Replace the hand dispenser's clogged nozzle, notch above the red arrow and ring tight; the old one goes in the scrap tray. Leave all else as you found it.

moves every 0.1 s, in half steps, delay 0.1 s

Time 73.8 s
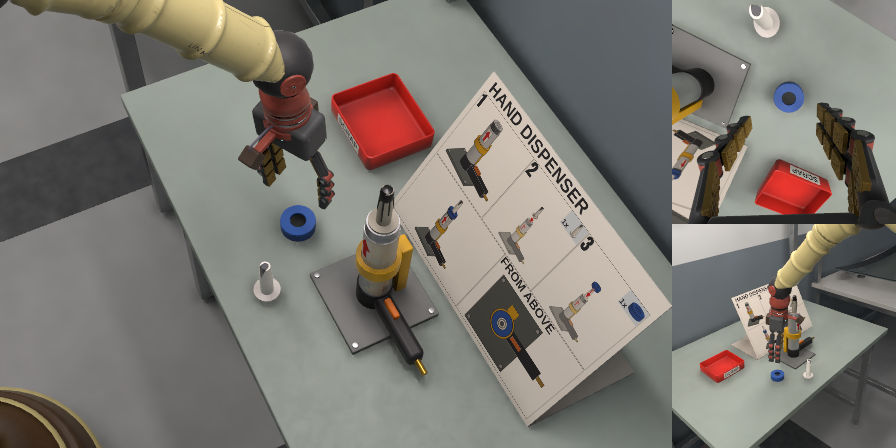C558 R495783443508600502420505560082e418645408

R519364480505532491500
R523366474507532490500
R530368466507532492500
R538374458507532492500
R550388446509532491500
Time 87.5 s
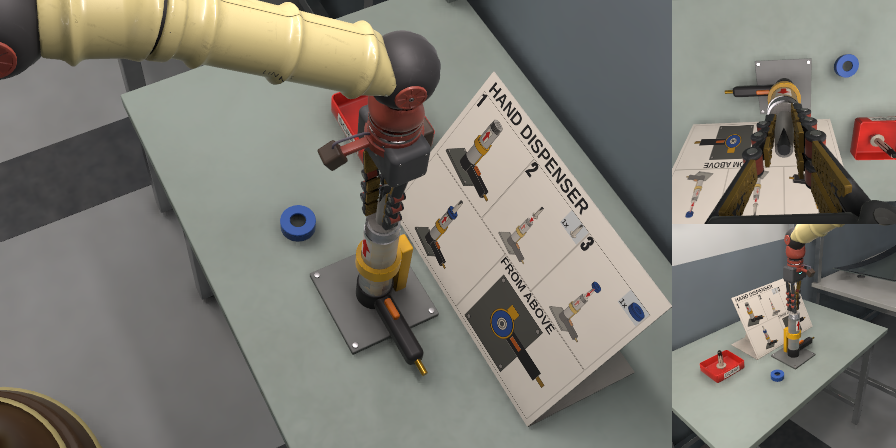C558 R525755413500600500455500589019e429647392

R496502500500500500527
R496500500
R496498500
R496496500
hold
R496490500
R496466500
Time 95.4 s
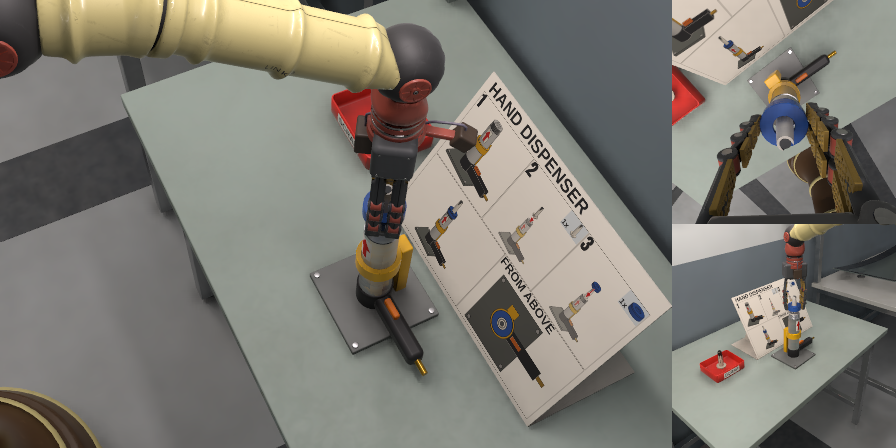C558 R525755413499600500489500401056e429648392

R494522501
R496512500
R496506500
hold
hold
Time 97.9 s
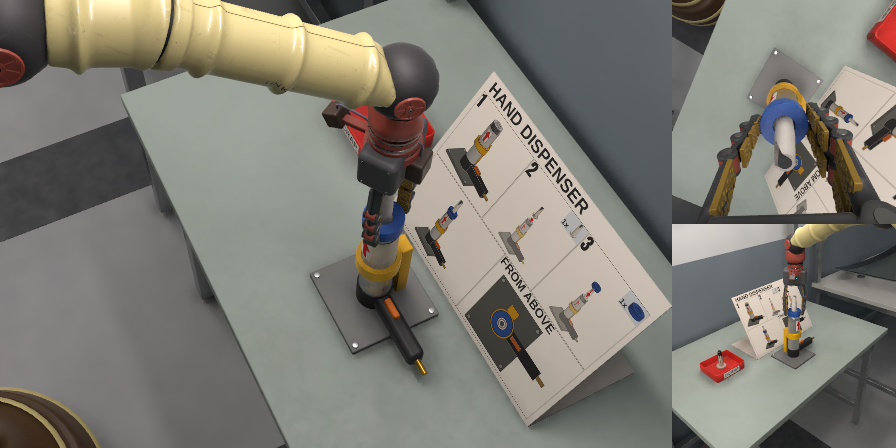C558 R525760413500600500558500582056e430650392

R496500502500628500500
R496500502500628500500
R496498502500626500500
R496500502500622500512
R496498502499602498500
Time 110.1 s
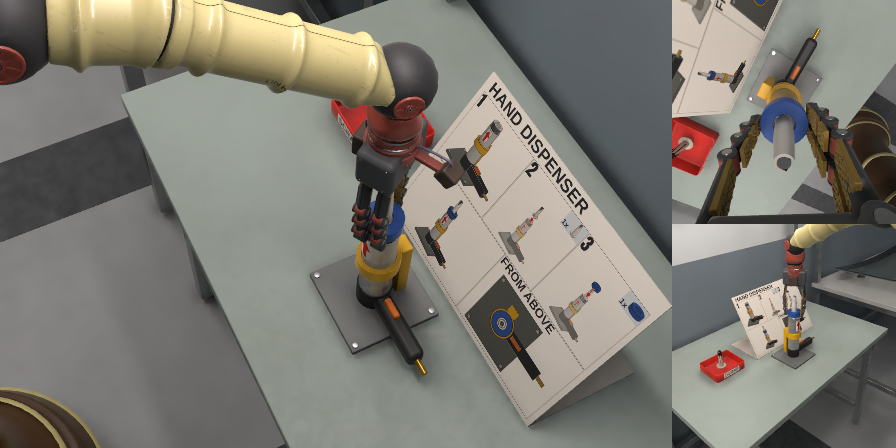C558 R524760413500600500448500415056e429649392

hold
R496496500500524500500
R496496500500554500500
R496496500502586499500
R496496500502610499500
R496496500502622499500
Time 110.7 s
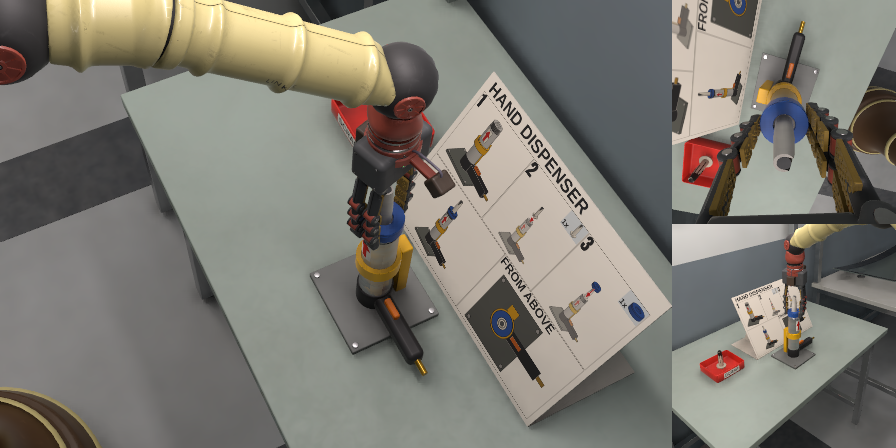C558 R524760413500600500423500437056e430649392

R496496500501626497500
R493496499501626497500
R493496499501626497500
R493496499501624497500
R493496499499624498500
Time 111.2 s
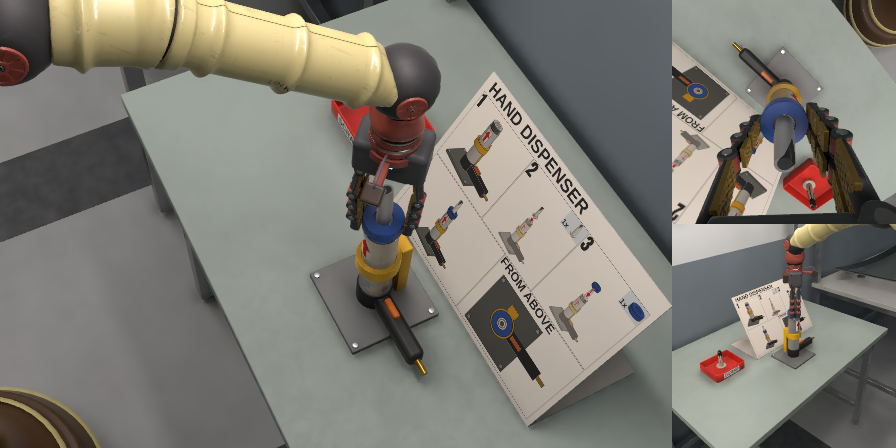C558 R525760413500600500408500540056e430650392

R491496500499626498500
R492496502499626498500
R492496502499626498500
R492496502500626500500
R492496502500626500500
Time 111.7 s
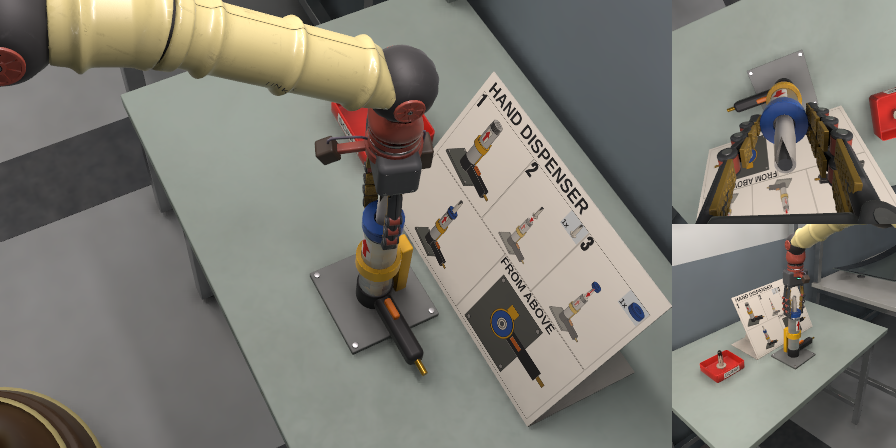C558 R525760413501600500495500600056e429649392

R493496503501624502500
R493496503501624502500
R493496503500626500500
R493496503502626499500
R493496503502624499500
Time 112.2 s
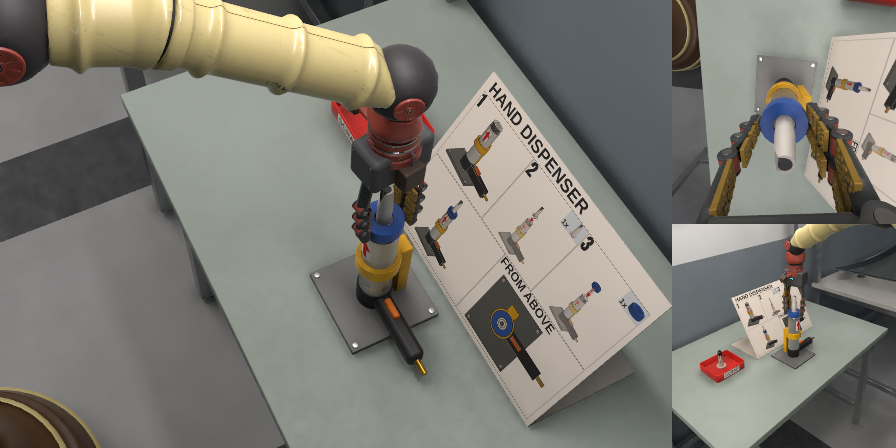C558 R525761413500600499588500548056e429649392

R494496505502624499500
R495496504502622499512
R495496504501602497500
R495496504501574497500
R495496504501540497500
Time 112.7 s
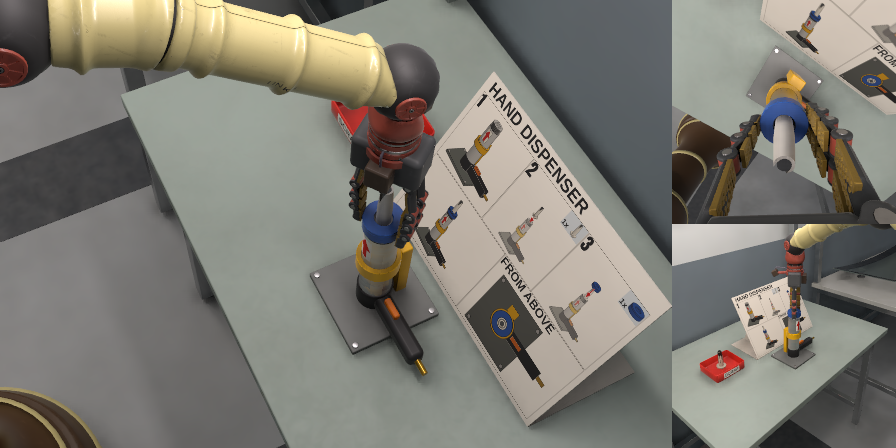C558 R524761413499600499586500448056e430650392

hold
R498494496502502499500
R498496496
hold
hold
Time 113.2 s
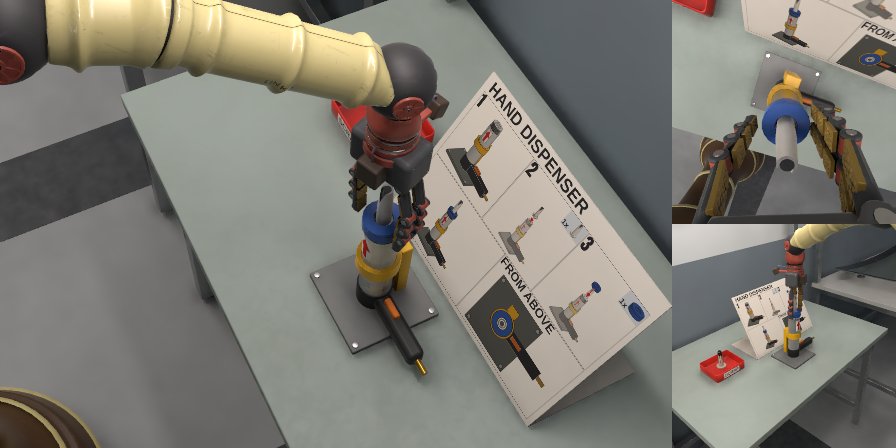C558 R524760413500600500575500434068e429650392

hold
R496494500500476500500
R497494499500446500500
R497496499500414500500
R497496499500390500500
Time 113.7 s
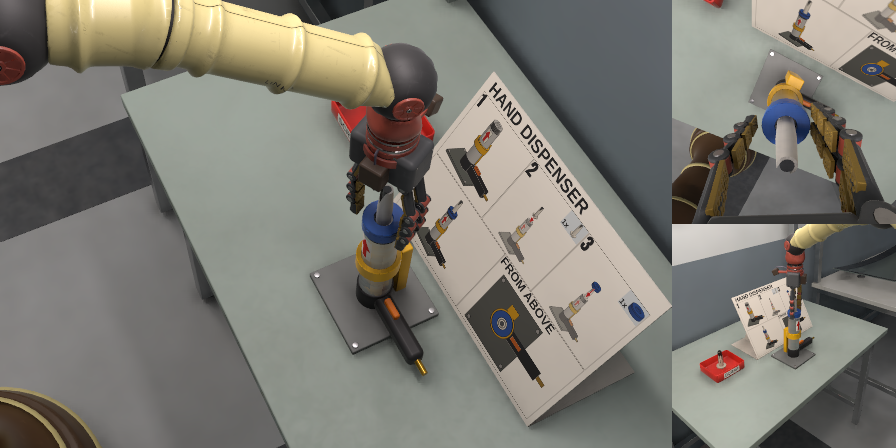C558 R524760413500600500585500448068e429650392

R496496500500378500500
R496496500500376500500
R496496500498376501500
R497496499498374501500
R497496499500374500500
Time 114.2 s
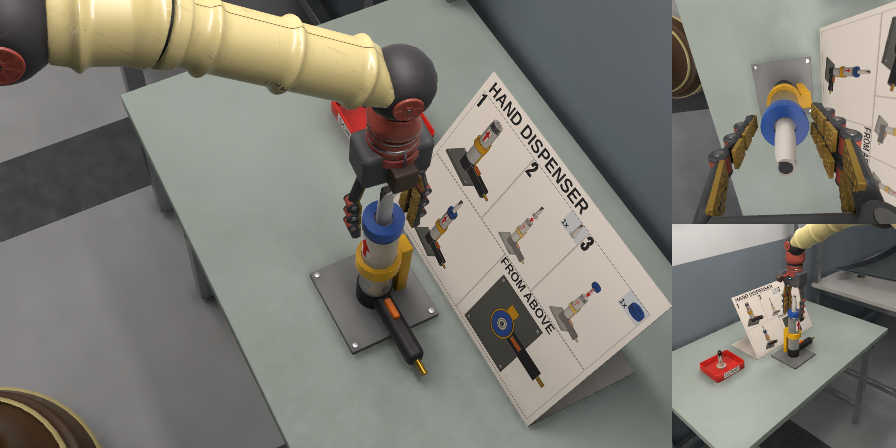C558 R524761413500600500588500547068e430650392

R497496499500376500500
R496496500500376500500
R496494500500376500500
R496496500500376500500
R497496499500376500500
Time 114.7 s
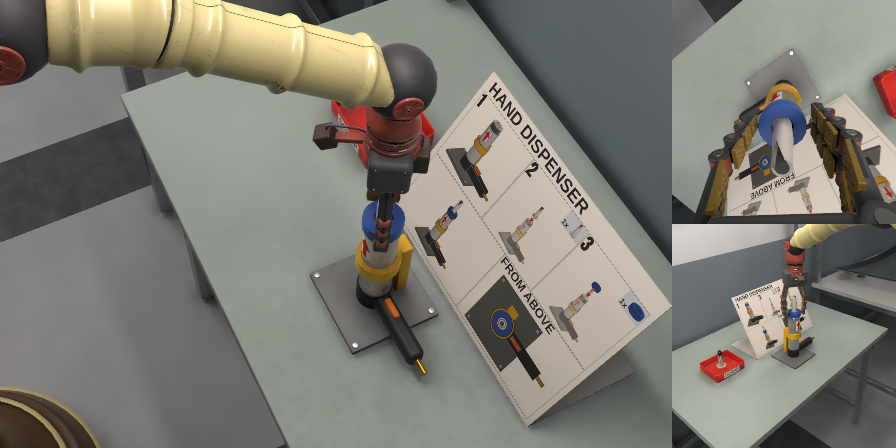C558 R524761413500600500496500600068e429650392

R497496499498374501500
R497496499498374501500
R496496500500376500500
R496496500500376500500
R497494499500376500500
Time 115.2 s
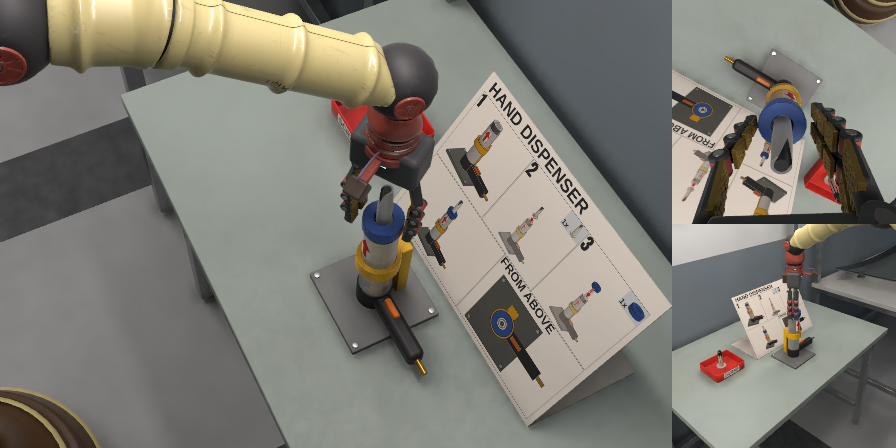C558 R524761413500600500409500541068e430650392

R497496499500376500500
R497496499500376500500
R496496500500378500460
R496496500500400500460
R496496500500426500460
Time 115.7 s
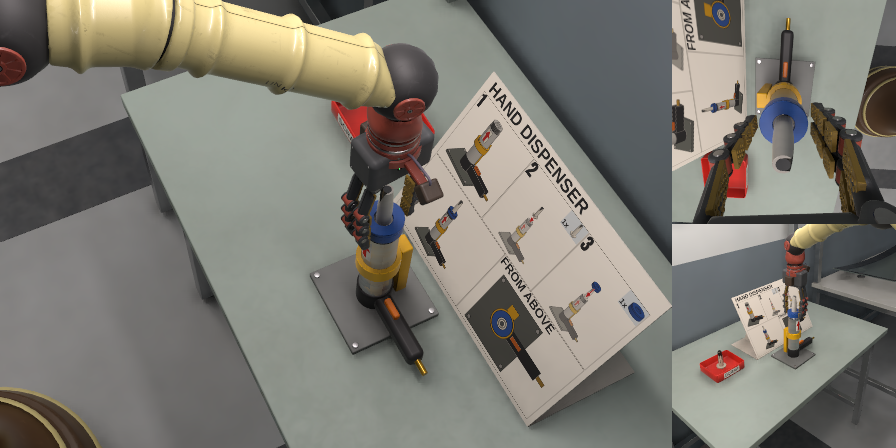C558 R524761413500600500422500437068e430650392

R496496500500460500500
hold
R497496499500498500460
R497496499499500498460
R497496499499500498490
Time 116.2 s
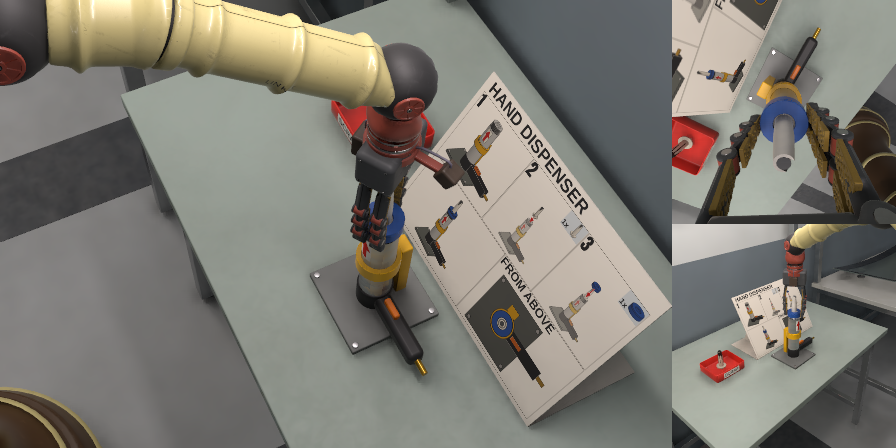C558 R524761413500600500448500414057e430650392

R497496499500500500490
R497496499500500500490
hold
hold
R497496499500524500500
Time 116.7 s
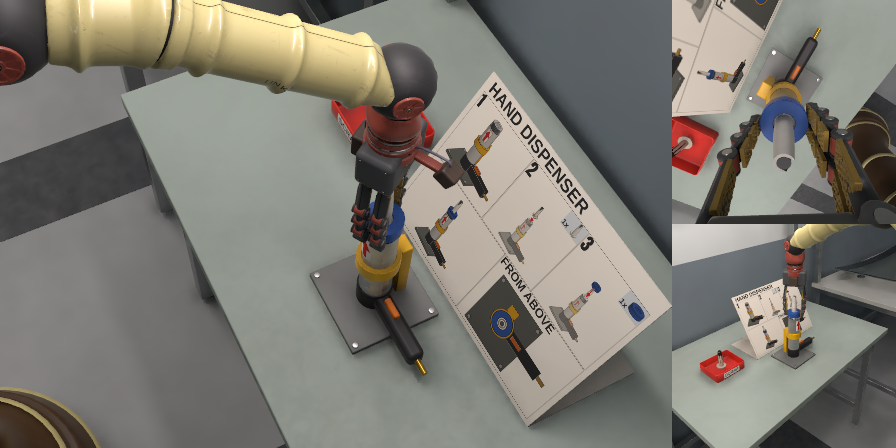C558 R524761413500600500448500414056e430650392

R497496499500550500500
R497496499500580500500
R497496499499600498500
R497496499499612498500
R495496498501614497500
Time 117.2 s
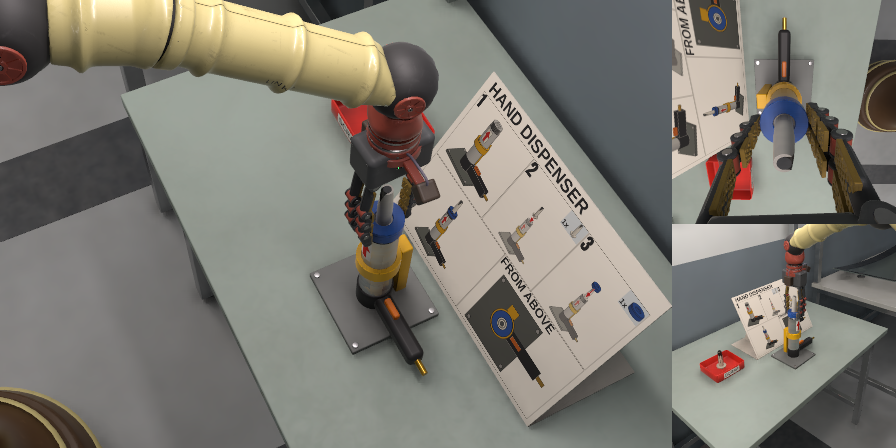C558 R524761413500600499409500460056e430650392

R495496498501614497500
R495496498501614497500
R493496499501614497500
R493496499499614498500
R491496500499614498500
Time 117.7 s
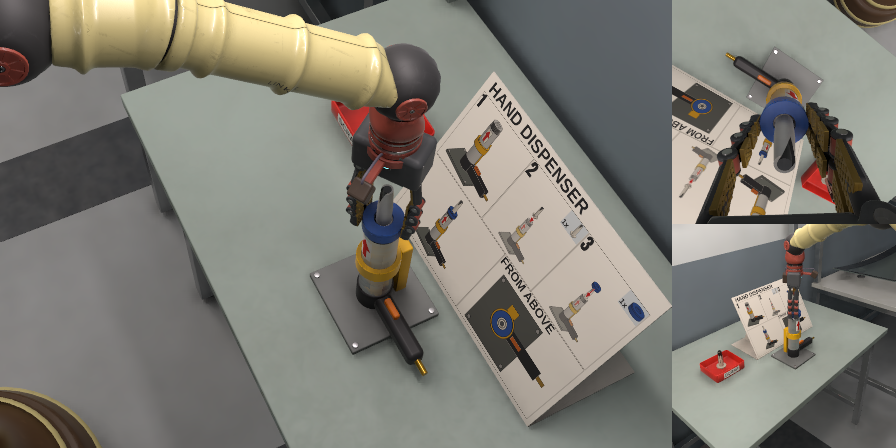C558 R525761413500600500417500556056e430650392

R491496500499614498500
R491496500499614498500
R489496501500614500500
R490496502500614500500
R490496502501614502500
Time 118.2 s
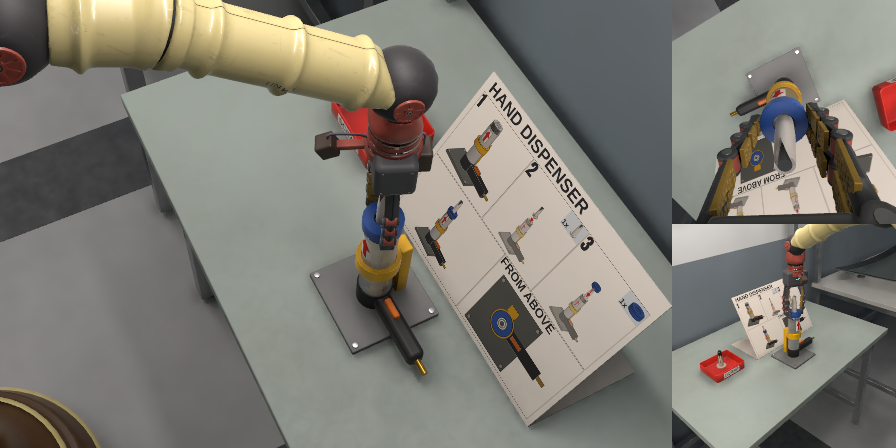C558 R525761413501600500504500600056e429649392

R490496502501614502500
R491496504501614502500
R491496504503614501500
R491496504502612499500
R492496506502592499500
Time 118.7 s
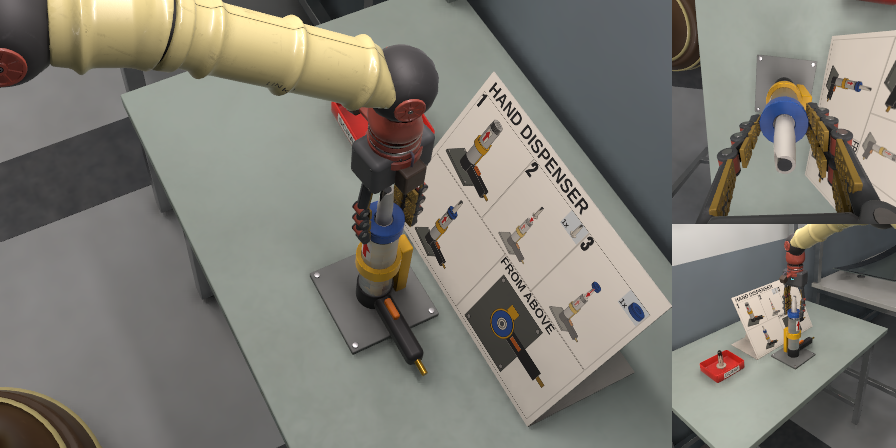C558 R525761412500600499587500549056e429650392

R494496505502566499500
R494496505502536499500
R494496505502514499500
hold
hold
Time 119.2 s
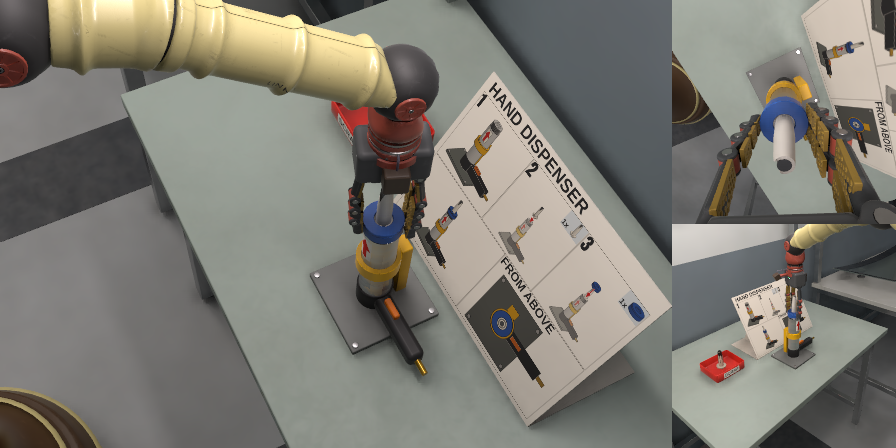C558 R525761412500600499600500509056e430650392

R494496507502520499500
R494496507502540499500
R494496507504550498500
R494496507504550498500
R495496504502544499500
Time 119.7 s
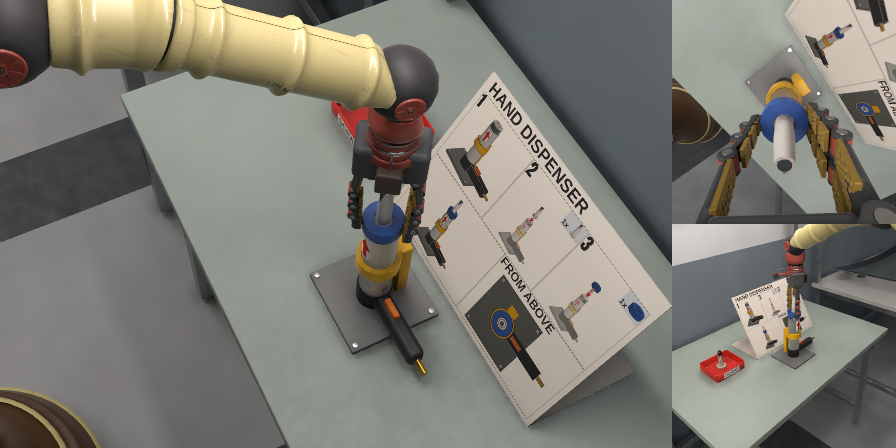C558 R524761413500600499599500483057e430650392

R495496503502536499500
R494496501502522499500
hold
hold
R495496498500500500500
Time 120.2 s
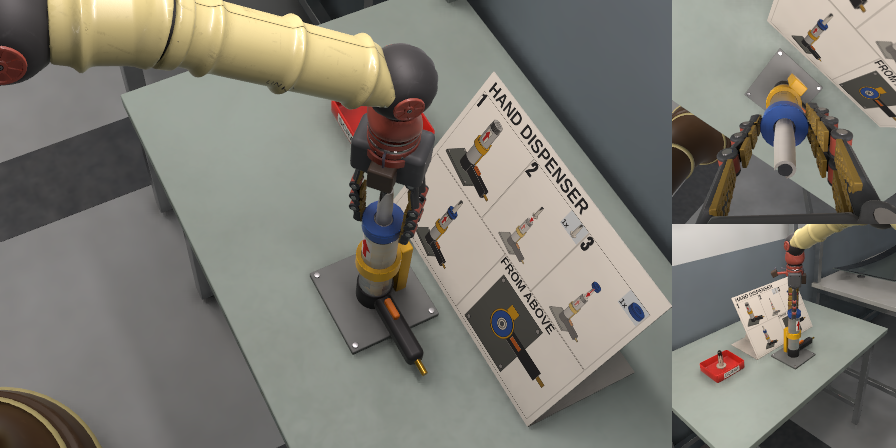C558 R525761414501600500593500464056e429650392

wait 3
R495496498500500500526
R494494496
R494494496498502501500
R491494495
hold
hold
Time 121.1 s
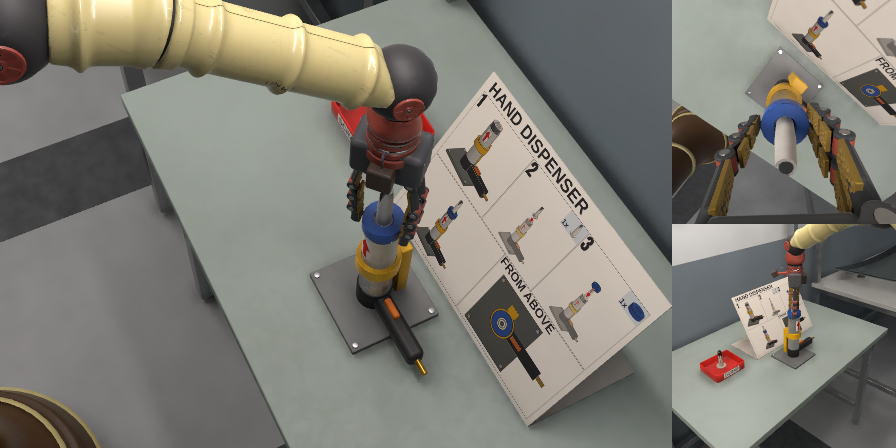C558 R524761413500600500593500464063e429650392

hold
hold
R498498501
R497496499
R497492499
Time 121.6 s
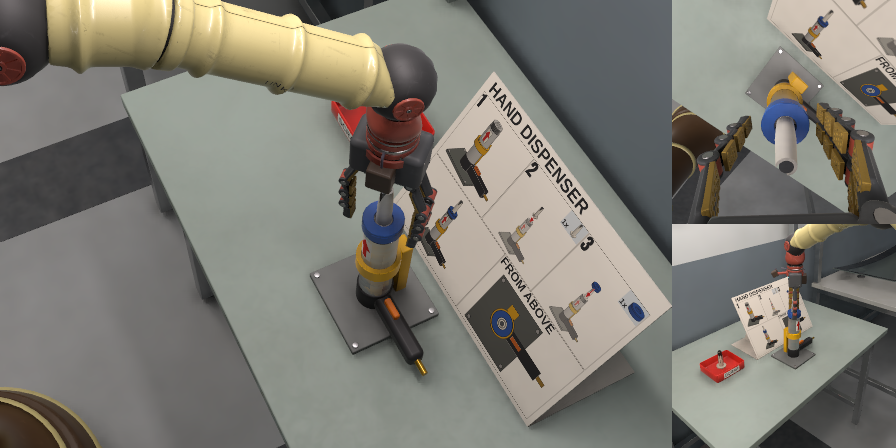C558 R524761413500600500593500464082e429650392

R496474500
R496450500
R496426500
R497412499
R497406499
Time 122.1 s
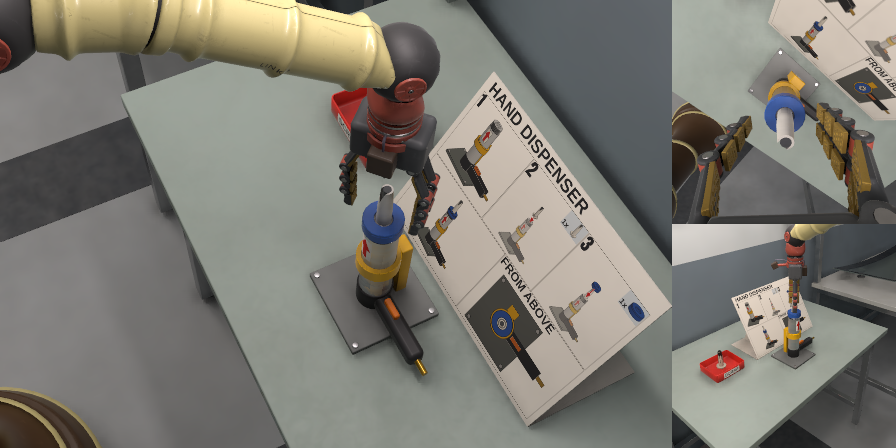C558 R524750413501600500593499464082e427646392

R498404501
R498398501
R497392499
R497402499
R496428500
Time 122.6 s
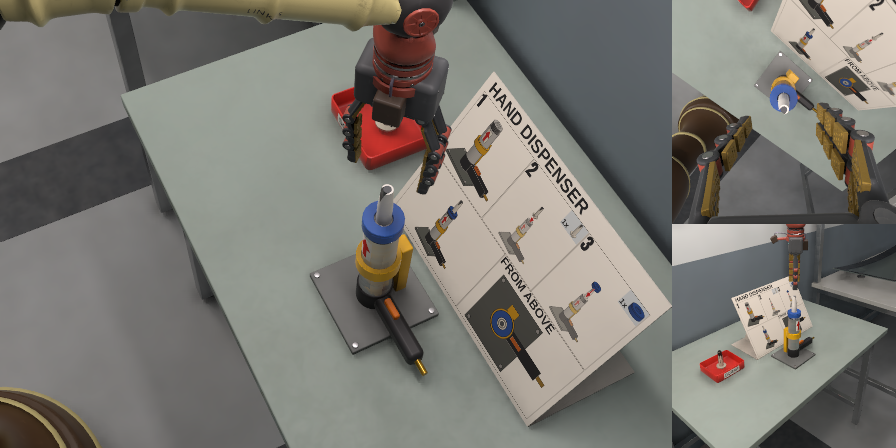C558 R524725413501600500593499464082e423637391

R496462500
R498484501
hold
R496496500500502500500
hold
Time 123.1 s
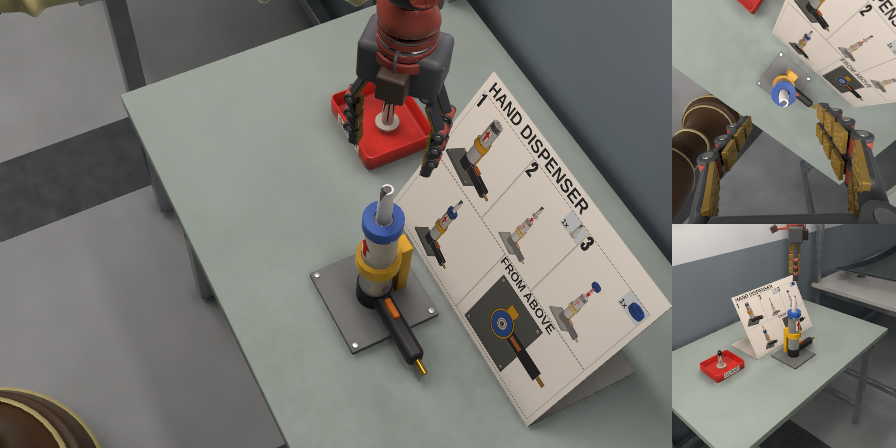C558 R524719413500600500593500464082e422635390

hold
hold
hold
hold
R497496499
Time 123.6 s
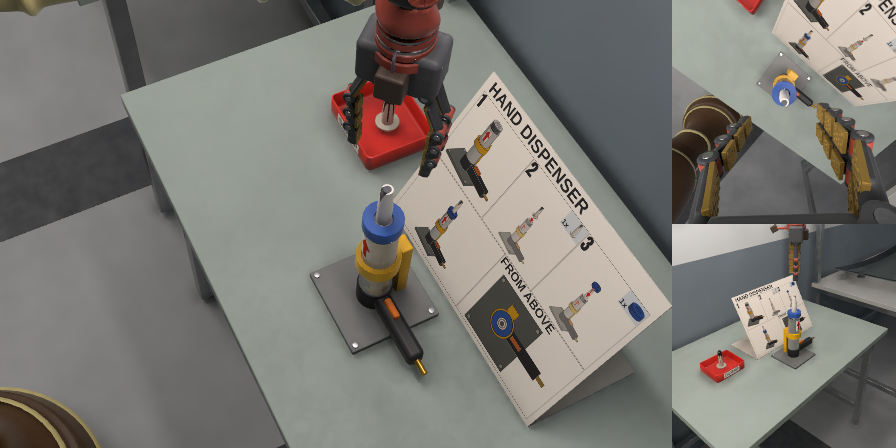C558 R524719413500600500593500463082e422635390

hold
hold
hold
hold
hold
